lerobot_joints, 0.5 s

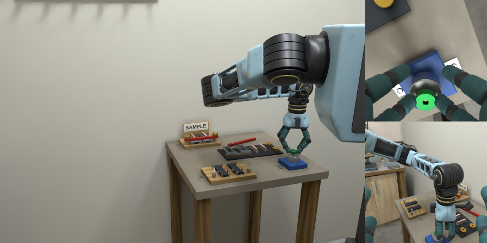R joints -8 52 3 137 125 -55 31, 337 -80 317, 7 100 -7, 100 -7 0, 112, tips 19 -66 131, 19 66 131, -19 66 131, -19 -66 131. L joints 60 40 -78 110 -114 90 -26, 412 121 61, -1 0 -100, -6 -100 0, 33, tips 19 24 131, 19 -24 131, -19 -18 131, -19 17 131. Torso joints 775. Base. Camera -623 359 468, 94 15 -29, 15 -99 -2
{"right_j1.pos": -7.9, "right_j2.pos": 51.7, "right_j3.pos": 2.6, "right_j4.pos": 136.9, "right_j5.pos": 125.4, "right_j6.pos": -54.8, "right_j7.pos": 30.7, "right_grip.pos": 100, "right_thumb_x.pos": 18.6, "right_thumb_y.pos": -65.8, "right_thumb_z.pos": 131.2, "right_index_x.pos": 18.6, "right_index_y.pos": 65.7, "right_index_z.pos": 131.2, "right_middle_x.pos": -18.6, "right_middle_y.pos": 65.7, "right_middle_z.pos": 131.2, "right_ring_x.pos": -18.6, "right_ring_y.pos": -65.7, "right_ring_z.pos": 131.2, "left_j1.pos": 59.6, "left_j2.pos": 40.2, "left_j3.pos": -77.8, "left_j4.pos": 110.0, "left_j5.pos": -114.1, "left_j6.pos": 90.3, "left_j7.pos": -26.3, "left_grip.pos": 29, "left_thumb_x.pos": 18.6, "left_thumb_y.pos": 24.3, "left_thumb_z.pos": 131.1, "left_index_x.pos": 18.6, "left_index_y.pos": -24.4, "left_index_z.pos": 131.2, "left_middle_x.pos": -18.6, "left_middle_y.pos": -18.1, "left_middle_z.pos": 130.7, "left_ring_x.pos": -18.6, "left_ring_y.pos": 17.2, "left_ring_z.pos": 130.5, "t1.pos": 774.8, "forward.pos": 0.0, "left.pos": 0.0, "turn_left.pos": 0.0}

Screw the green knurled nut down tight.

{"right_j1.pos": -7.8, "right_j2.pos": 51.7, "right_j3.pos": 2.5, "right_j4.pos": 136.9, "right_j5.pos": 125.3, "right_j6.pos": -54.8, "right_j7.pos": 30.7, "right_grip.pos": 100, "right_thumb_x.pos": 18.6, "right_thumb_y.pos": -65.8, "right_thumb_z.pos": 131.2, "right_index_x.pos": 18.6, "right_index_y.pos": 65.7, "right_index_z.pos": 131.2, "right_middle_x.pos": -18.6, "right_middle_y.pos": 65.7, "right_middle_z.pos": 131.2, "right_ring_x.pos": -18.6, "right_ring_y.pos": -65.7, "right_ring_z.pos": 131.2, "left_j1.pos": 65.8, "left_j2.pos": 39.4, "left_j3.pos": -85.8, "left_j4.pos": 112.1, "left_j5.pos": -111.6, "left_j6.pos": 86.4, "left_j7.pos": -93.6, "left_grip.pos": 29, "left_thumb_x.pos": 18.6, "left_thumb_y.pos": 24.9, "left_thumb_z.pos": 131.0, "left_index_x.pos": 18.6, "left_index_y.pos": -24.5, "left_index_z.pos": 131.1, "left_middle_x.pos": -18.6, "left_middle_y.pos": -4.3, "left_middle_z.pos": 125.6, "left_ring_x.pos": -18.6, "left_ring_y.pos": 3.8, "left_ring_z.pos": 125.5, "t1.pos": 774.8, "forward.pos": -0.1, "left.pos": 0.0, "turn_left.pos": 0.0}
